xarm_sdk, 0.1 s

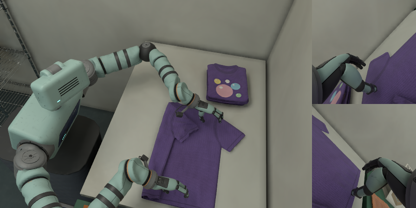R 655 -164 64, 38 0 -92, 92 0 38, 59, tips 12 4 105, 18 76 105, 3 76 105. L 738 185 64, 38 0 -93, -93 0 -38, 60, tips 13 -3 104, 18 -76 105, 3 -76 105. Base. Camera 669 -514 1018, -16 60 -79, 97 25 0
right.set_servo_cartesian([654.7, -163.7, 63.9, 157.5, 0.3, 90.1])
right.set_gripper_position(627)
right.move_thumb(12.3, 3.5, 104.5)
right.move_index(18.2, 75.5, 105.5)
right.move_middle(3.3, 75.7, 105.2)
left.set_servo_cartesian([737.5, 185.3, 64.1, -157.9, 0.0, -89.8])
left.set_gripper_position(630)
left.move_thumb(12.7, -3.3, 104.4)
left.move_index(18.2, -75.5, 105.4)
left.move_middle(3.4, -75.7, 105.2)
base.move(0.0, 0.0, 0.0)

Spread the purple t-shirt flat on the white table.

right.set_servo_cartesian([654.3, -163.6, 63.4, 157.7, 0.3, 90.1])
right.set_gripper_position(631)
right.move_thumb(12.3, 3.3, 104.5)
right.move_index(18.1, 75.7, 105.4)
right.move_middle(3.4, 75.9, 105.2)
left.set_servo_cartesian([737.0, 185.3, 63.7, -158.0, 0.0, -89.8])
left.set_gripper_position(631)
left.move_thumb(12.3, -3.4, 104.3)
left.move_index(18.1, -75.7, 105.4)
left.move_middle(3.4, -75.9, 105.3)
base.move(20.0, 0.0, 0.0)
